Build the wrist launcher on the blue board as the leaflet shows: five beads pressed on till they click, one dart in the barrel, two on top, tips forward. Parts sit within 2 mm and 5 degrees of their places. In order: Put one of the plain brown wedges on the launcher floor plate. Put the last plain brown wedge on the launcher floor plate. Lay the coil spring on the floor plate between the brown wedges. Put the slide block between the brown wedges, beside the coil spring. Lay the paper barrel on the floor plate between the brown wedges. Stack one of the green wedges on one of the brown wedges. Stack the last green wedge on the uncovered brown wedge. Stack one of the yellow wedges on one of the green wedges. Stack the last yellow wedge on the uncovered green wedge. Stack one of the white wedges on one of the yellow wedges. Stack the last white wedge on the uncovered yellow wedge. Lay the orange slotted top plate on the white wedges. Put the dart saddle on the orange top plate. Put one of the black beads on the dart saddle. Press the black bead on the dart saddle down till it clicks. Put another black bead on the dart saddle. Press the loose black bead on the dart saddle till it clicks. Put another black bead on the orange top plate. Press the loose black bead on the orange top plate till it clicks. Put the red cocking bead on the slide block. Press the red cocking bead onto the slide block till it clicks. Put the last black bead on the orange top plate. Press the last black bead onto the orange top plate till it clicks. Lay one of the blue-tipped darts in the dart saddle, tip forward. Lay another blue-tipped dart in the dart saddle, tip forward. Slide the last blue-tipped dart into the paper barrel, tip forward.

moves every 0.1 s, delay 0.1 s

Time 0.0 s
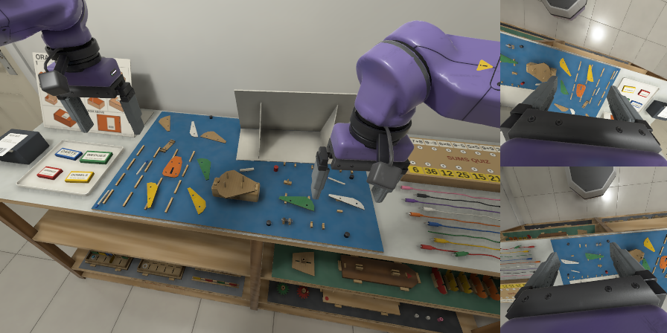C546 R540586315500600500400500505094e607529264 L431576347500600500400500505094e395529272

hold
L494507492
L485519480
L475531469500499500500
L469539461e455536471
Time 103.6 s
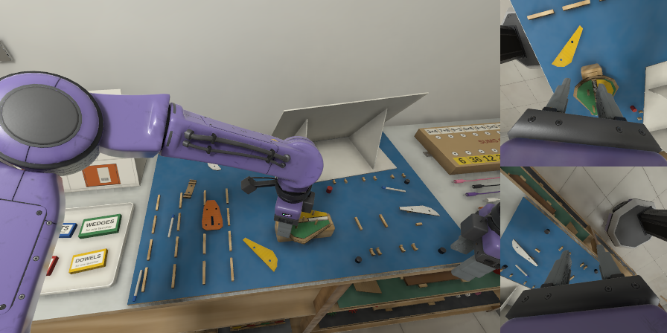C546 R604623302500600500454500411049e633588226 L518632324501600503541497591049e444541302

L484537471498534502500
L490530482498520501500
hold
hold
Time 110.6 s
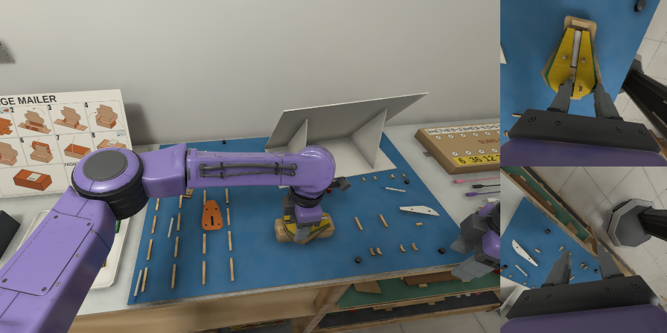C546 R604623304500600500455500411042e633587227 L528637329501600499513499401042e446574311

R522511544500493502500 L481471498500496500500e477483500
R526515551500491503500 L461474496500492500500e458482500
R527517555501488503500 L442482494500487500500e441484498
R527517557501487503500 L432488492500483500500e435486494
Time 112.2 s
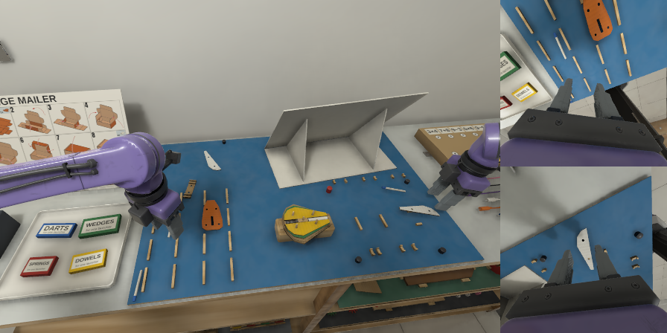C546 R628641354490600500488499401042e620564274 L448623319501600501593499462042e376565274

L428496492499472501500
L428495491499474501500
L428495491499476501500
L429497491499479502500
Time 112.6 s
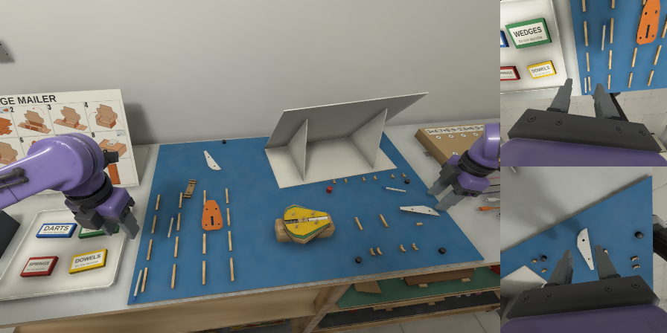C546 R628641353490600500488499401042e620564274 L424621315501600501600499492042e367573253

L436502492499483502500
L446507493499488501500
L464507496
L481505498500497501500
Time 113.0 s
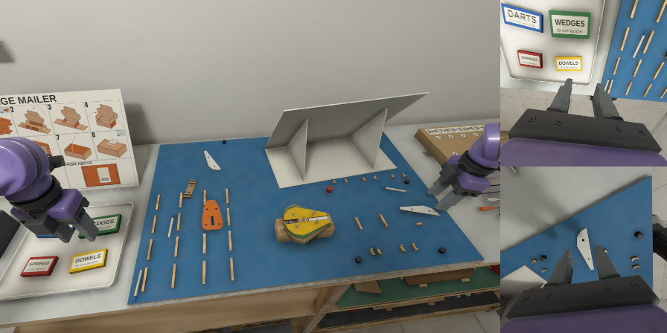C546 R628641353490600500488499401042e620564274 L405623313501600500600499508042e366581239

hold
hold
hold
hold
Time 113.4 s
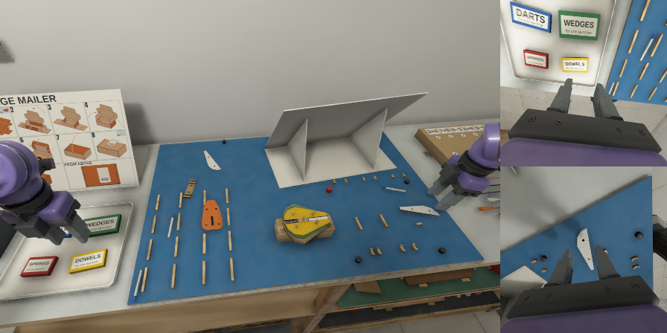C546 R628641353490600500488499401042e620564274 L404623313500600500600500509042e366581239

R501509500499499500494
R503518500498499500500
R504526500
R503527501
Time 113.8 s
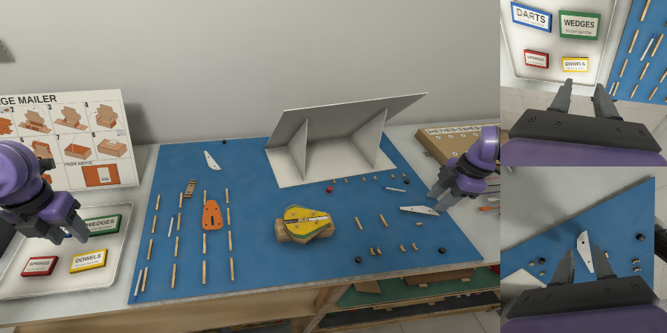C546 R629647353490599498489497401036e619566276 L404623313500600500600500509042e366581239

R501525500
R499520500500499500500
R499513499
hold
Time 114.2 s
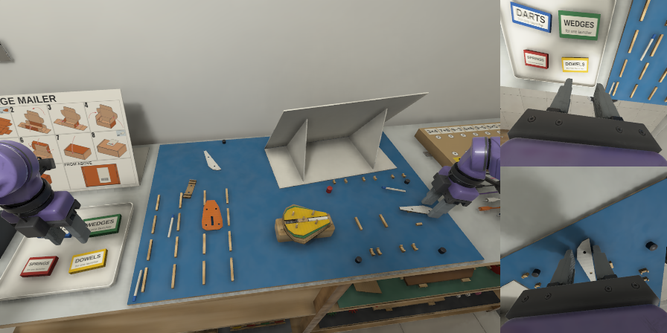C546 R629654353490599498489496401036e618570278 L404623313500600500600500509042e366581239

hold
hold
hold
R500500500500500500483
hold
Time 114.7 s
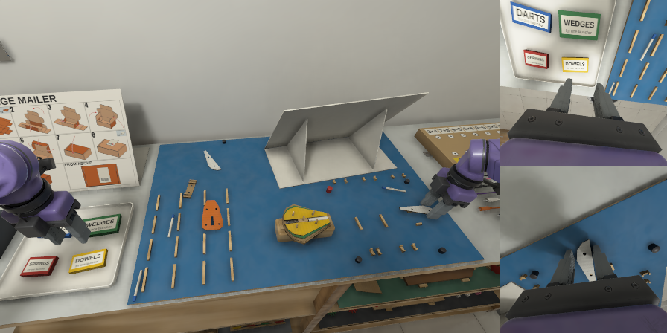C546 R629654353490599498489497401028e618570278 L404623313500600500600500509042e366581239

hold
hold
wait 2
R501494500
R500485500500499500500
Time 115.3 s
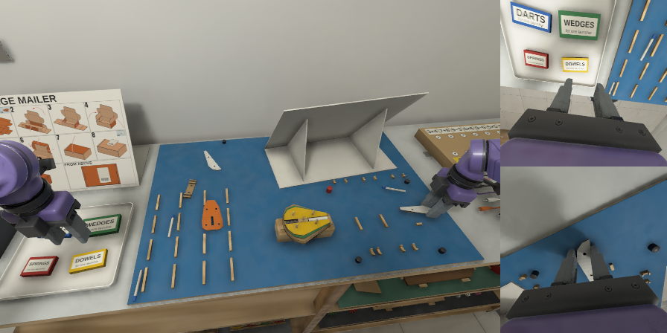C546 R629653353490599498490497401028e618570278 L404623313500600500600500509042e366581239

R492469499500493500500
R481455496501484500500
R469448493503471500500
R460449490504460500500
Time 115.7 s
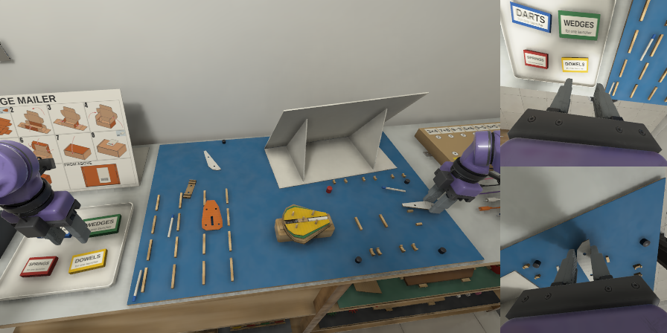C546 R626643353491600498500498400028e620563273 L404623313500600500600500509042e366581239

R451458489504451500500
R446469487504447500500
R444481487504445500500
R444490487504444500500
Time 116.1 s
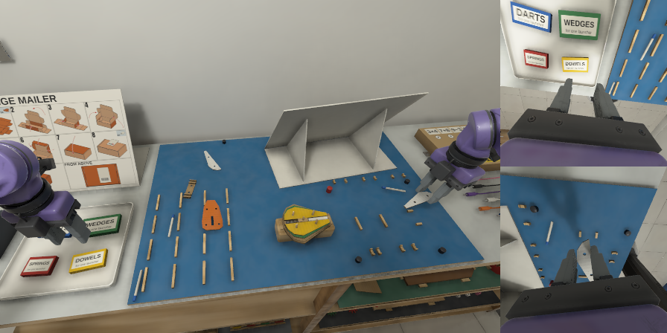C546 R610630349492600498552503414028e622556268 L404623313500600500600500509042e366581239

R446496488504444500500
R447499488504444500500
R448499488503444500500
R449500488503444499500
